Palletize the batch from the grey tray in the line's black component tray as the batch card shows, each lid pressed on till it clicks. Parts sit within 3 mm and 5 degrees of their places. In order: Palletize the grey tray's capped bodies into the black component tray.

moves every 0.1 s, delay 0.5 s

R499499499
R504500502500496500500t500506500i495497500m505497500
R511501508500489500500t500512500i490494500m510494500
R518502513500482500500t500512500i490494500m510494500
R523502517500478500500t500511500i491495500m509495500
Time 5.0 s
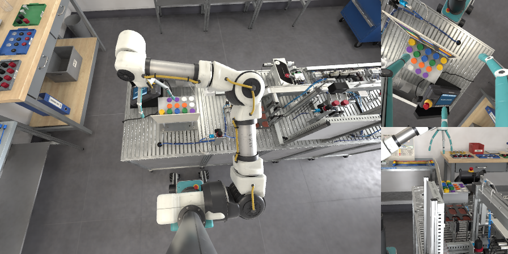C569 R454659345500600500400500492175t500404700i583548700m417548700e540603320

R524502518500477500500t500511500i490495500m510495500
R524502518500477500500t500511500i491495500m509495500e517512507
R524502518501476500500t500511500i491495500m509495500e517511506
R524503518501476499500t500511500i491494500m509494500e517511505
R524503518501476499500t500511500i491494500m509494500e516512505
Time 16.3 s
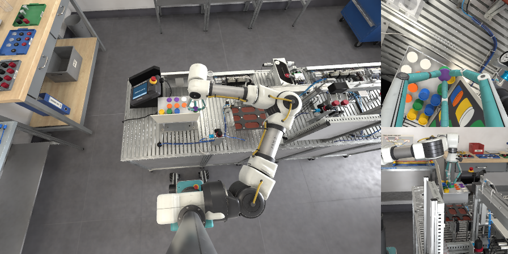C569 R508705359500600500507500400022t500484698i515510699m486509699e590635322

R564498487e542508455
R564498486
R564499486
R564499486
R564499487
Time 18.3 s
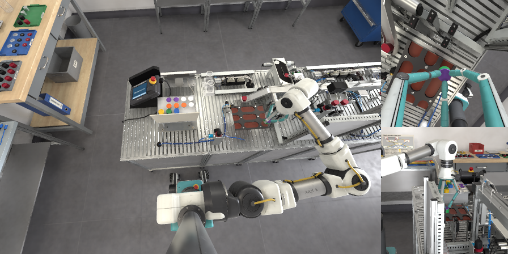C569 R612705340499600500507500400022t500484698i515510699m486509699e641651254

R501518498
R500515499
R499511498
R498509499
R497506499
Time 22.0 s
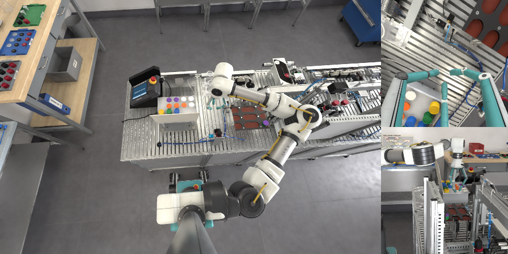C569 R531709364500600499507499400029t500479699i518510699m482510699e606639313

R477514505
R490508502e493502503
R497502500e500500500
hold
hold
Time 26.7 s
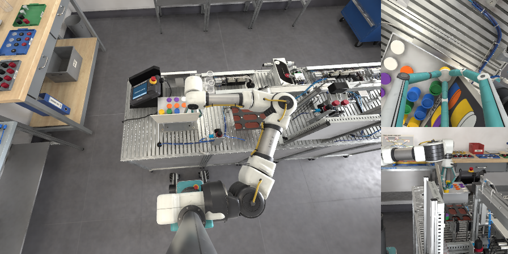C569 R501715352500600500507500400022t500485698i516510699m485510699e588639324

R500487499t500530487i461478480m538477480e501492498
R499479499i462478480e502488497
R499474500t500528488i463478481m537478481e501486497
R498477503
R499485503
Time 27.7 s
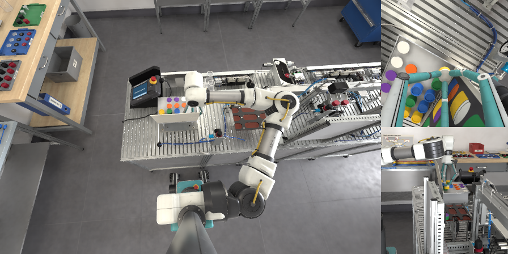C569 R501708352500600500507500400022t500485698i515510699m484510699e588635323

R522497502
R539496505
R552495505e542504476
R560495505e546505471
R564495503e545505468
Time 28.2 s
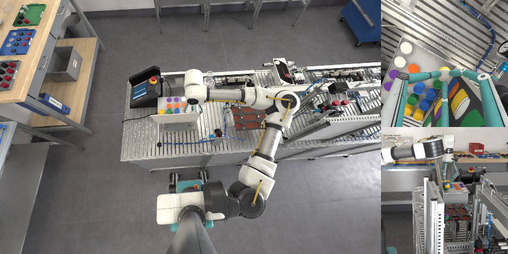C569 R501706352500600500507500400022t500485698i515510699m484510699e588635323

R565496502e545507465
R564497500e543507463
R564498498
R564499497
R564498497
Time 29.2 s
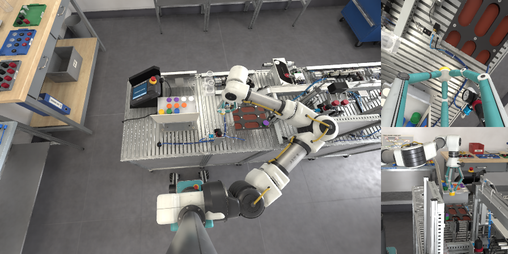C569 R549704355499600500507500400022t500485698i515510699m484510699e619640300

R564499496
R564499496
R563500496
R560503496
R547509497
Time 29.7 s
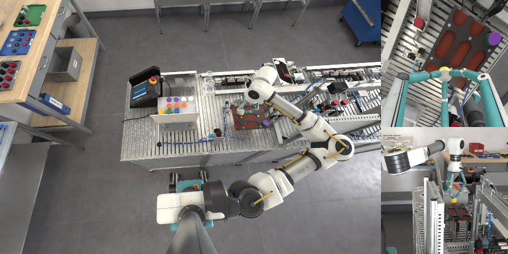C569 R578705355499600500507500400022t500485698i515510699m484510699e631644283

R531514497
R515515498
R505513499
R500510499
R498509499
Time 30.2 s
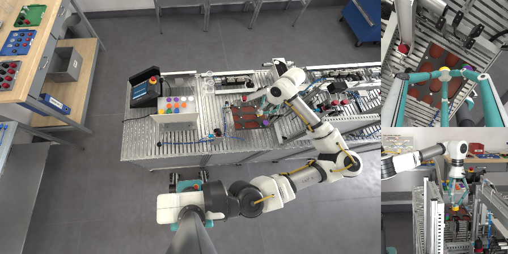C569 R606706354499600500507500400022t500485698i515510699m484510699e637648269

R497507499
R497505499
hold
R498500499
hold
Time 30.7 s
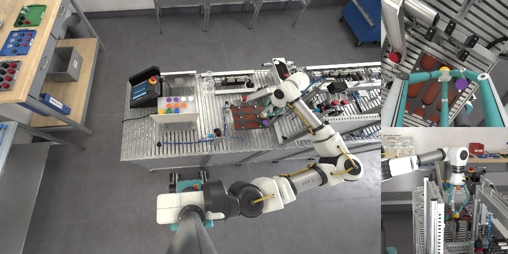C569 R612712353500600500507500400022t500485698i515510699m484510699e638650266

hold
Rt500525490i466479483m534480483
Rt500513496i480487492m520488492
R499499499t500500501i496497499m504497499
Rt500495502i502500501m498500501
R496494499t500494502i503501501m497501501
R490486500t500494501
R476482502t500498500
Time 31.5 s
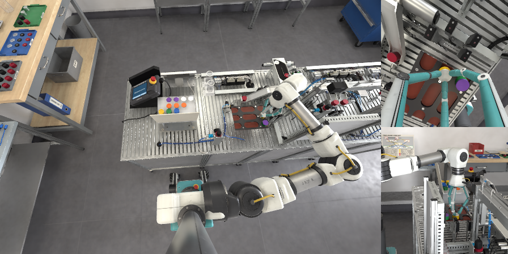C569 R611714354500600500507500400022t500485698i515510699m484510699e638650266

R457485505e494492520
R442491507t500501500e490490528
R434495509t500501500m500500499
R431497509i499500500
R431498508
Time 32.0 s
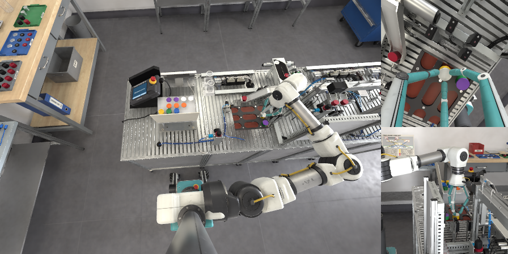C569 R610713353500600500507500400029t500479700i518510700m482510700e638650266

R431499508
R431499508m500500501e476492540
R431499509e473490540
R432499509e470490540
R432498508
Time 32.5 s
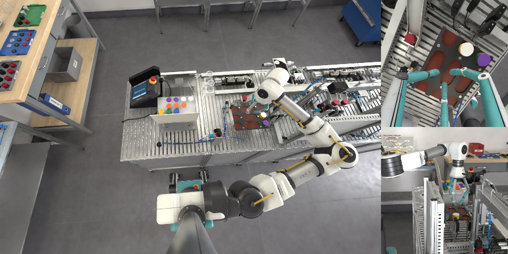C569 R587708357500600500507500400029t500479700i518510700m482510699e634646278

R431499507
R431499508
R431499509e458494537
R432498509e454494536
R432498508e453495533
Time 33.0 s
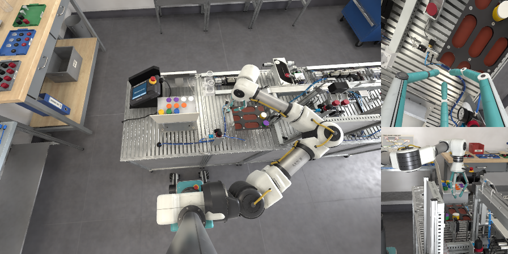C569 R558708360501600500507500400028t500479700i517510700m482510700e622641296

R432499508e450496531
R432499509
R431499508
R431499508
R432500508e442500520
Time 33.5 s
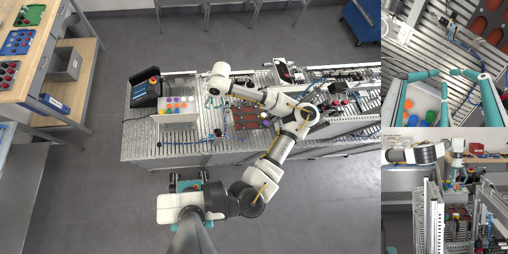C569 R528708365501600500507500400028t500479700i517510700m482510700e604639314

R433503508e442500516
R442508507
R457514505
R474515503
hold
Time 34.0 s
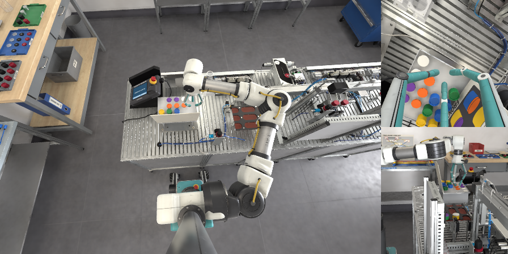C569 R499709369501600499507499400028t500479700i517510700m482510700e580638327

hold
hold
hold
R498506499
R498512499
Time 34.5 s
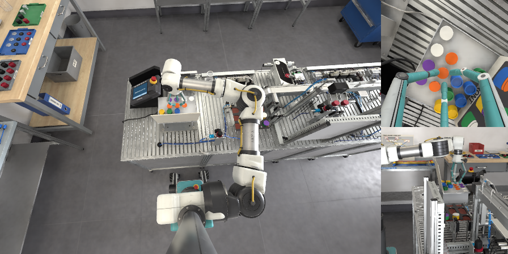C569 R477713372501600499507499400028t500479700i517510700m482510700e560639332

R498515499
R499513499
hold
hold
Ri501500500
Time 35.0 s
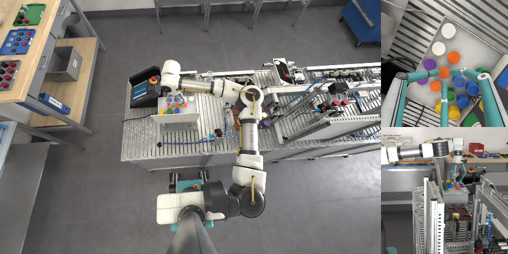C569 R476714372500600500507500400028t500479700i517510700m482510700e559640333

R499501499t500501499i499499499m502499499
Rt500508498i490494497m510494497
Rt500508498
hold
R499496499t500506498i490495497m509496497
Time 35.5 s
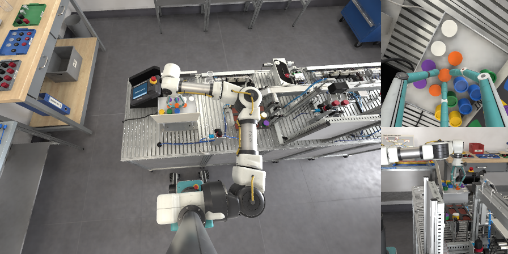C569 R475719372500600500507500400028t500479700i517510700m482510700e559643333

R499488499t500507498i489494497m510495497
R500479492t500508498i487493496m512494496
R501473480t500509497i486492495m513493495e508484497
R501477471t500510497i485491494m515492495e512484496
R501488468t500511496i483491493m516491494
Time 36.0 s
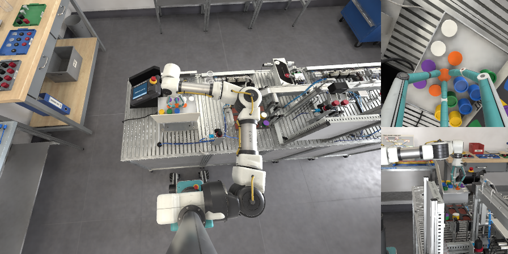C569 R475719372500600500507500400022t500483699i516509699m485508699e558643333

R501497475t500512496i482490493m518490493
R500501485t500513495i481489492m519490492
Rt500514495i479488491m520489491
R499500498t500515495i478487491m522488491
Rt500516494i476486489m523487490
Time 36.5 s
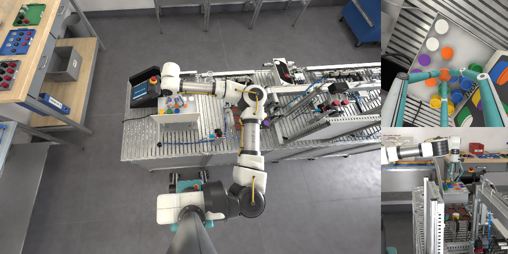C569 R476711366500600501507501400022t500483698i515509699m485508699e561638332

Rt500518494i475486489m524486489
R499501499i474485489m525486489
R500504498i474485488
R500507498
R500508498
R499508499
R499509499
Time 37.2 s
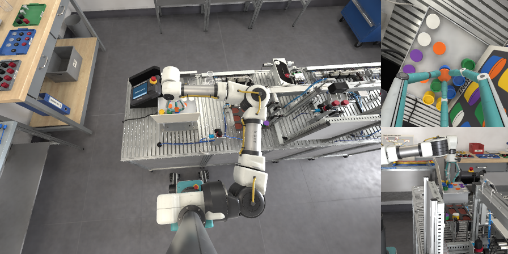C569 R476711361500600500507500400022t500484698i515509699m485508699e563637331

R499510499
R499511499t500521492i471483486m529484486
R499512499t500525491i466480484m533481484
Rt500528488i463478481m537479481
R499507499t500529488i461478480m538478480
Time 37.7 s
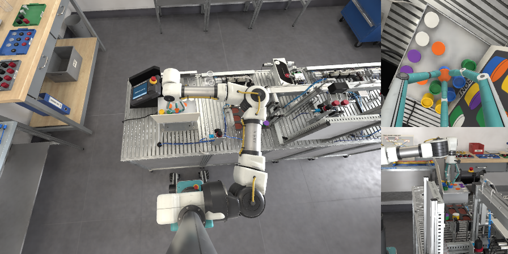C569 R476714361500600500507500400022t500484698i515509699m485508699e564639332

R499500499t500530487i460477479m539478479
R499492499t500531487m540477479
R499483499
R499476499t500528489i463478481m537479481e503486497
R500475498t500521493i471482487m529483487
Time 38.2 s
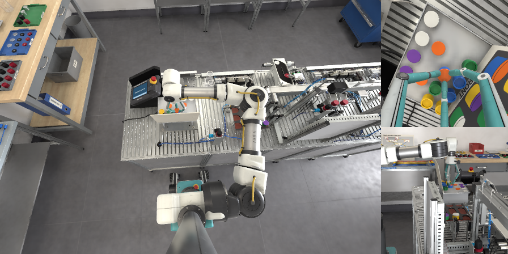C569 R476715362500600500507500400022t500484698i516509698m485508698e563640333

R500481498
hold
R499495499
hold
Rt500520493i472483487m528484487
